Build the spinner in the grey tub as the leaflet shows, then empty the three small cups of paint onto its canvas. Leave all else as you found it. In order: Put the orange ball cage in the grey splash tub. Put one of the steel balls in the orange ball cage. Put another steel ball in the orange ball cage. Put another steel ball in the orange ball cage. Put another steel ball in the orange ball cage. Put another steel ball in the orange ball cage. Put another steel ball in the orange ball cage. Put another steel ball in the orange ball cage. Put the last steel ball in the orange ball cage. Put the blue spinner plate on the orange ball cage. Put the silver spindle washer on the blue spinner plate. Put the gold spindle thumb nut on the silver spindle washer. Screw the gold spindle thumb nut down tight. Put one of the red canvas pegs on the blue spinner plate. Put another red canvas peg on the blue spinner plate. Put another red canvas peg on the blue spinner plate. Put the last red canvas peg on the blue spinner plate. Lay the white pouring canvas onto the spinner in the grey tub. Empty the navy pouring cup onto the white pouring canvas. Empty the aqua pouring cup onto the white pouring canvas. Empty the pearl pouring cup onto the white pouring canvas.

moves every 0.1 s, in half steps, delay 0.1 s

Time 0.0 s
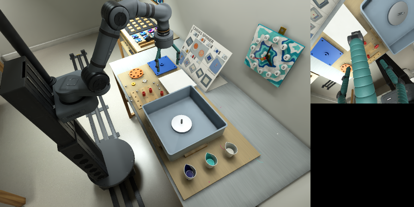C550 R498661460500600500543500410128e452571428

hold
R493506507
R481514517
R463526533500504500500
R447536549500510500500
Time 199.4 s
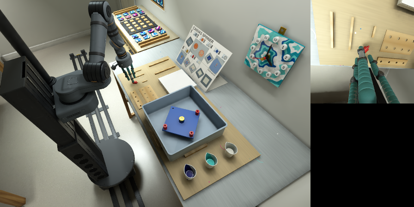C550 R436711489511599498598489482038e424582470

R499480499504500523500
R504484499505500530500
R509486498506500534500
R513490497508500539500
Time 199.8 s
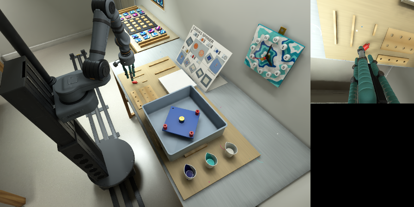C550 R436706489495600500598505482038e432578467

R516494497508500539500
R519500497509500537500
R520504498509500537500
R520506496509500537500
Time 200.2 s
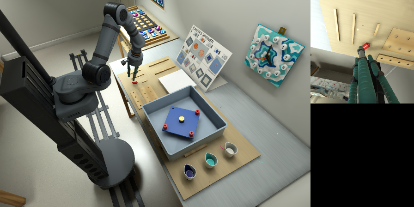C550 R439705488468595505593532482038e447584460

R522506494509500537500
R520506493506500537500
R519506494506500537500
R517506495508500536500
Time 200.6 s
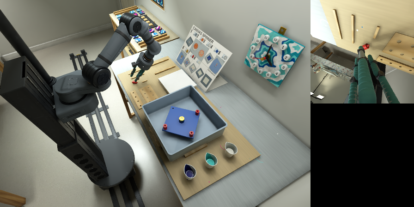C550 R443706487443582510580558485038e462597456

R519506494508500536500
R517506495506500534500
R516506497506502534500
R516504497505502527500
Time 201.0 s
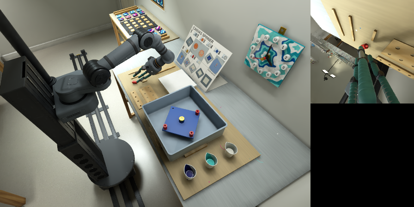C550 R448707486423563514562578489038e474616454

R514504498503500519500
R508502501
R501502501500500503500
hold
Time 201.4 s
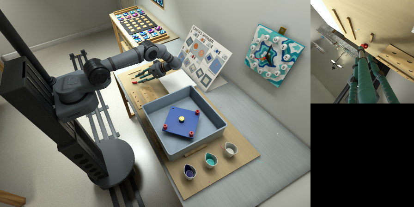C550 R451708486415550515549586491038e477630452

hold
hold
R491508502
R483518505
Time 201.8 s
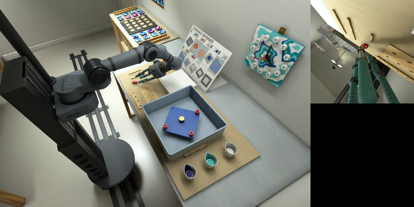C550 R451708486415550516549587490038e477631452

R478522506
R480522507501502499500
R480520504
R481518503
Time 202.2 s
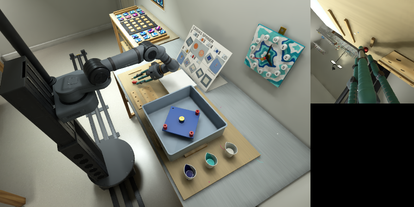C550 R446713487415550516549587491038e476632454

R484514503
R487512503
R491506502
hold
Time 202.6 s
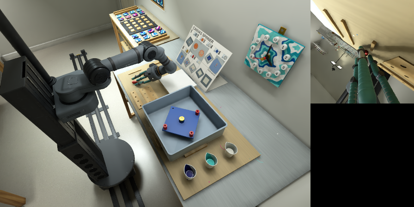C550 R443716488415550517549587490038e475633455

hold
hold
R500502500500500500482
hold
hold
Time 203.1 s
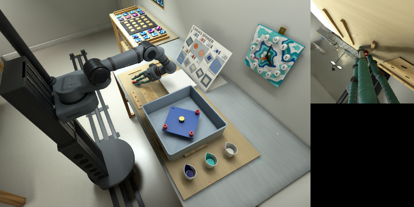C550 R442716488415550516549586490034e475633455

hold
hold
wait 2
R500498500500500500505
hold
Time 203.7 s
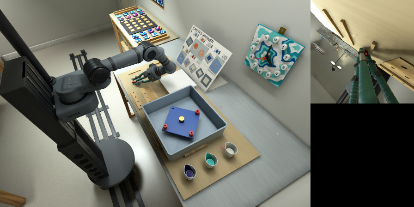C550 R442716488415550516549586491026e475633455

R500500500
hold
hold
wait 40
R500482500
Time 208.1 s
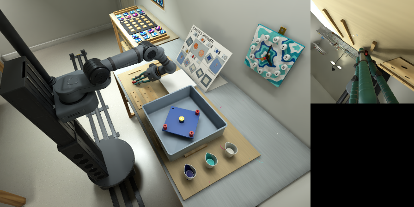C550 R442716488415550516549586491026e475633455

R500462500499500499500
R500454500496500493500
R497458503495502488500
R496474504490506482500
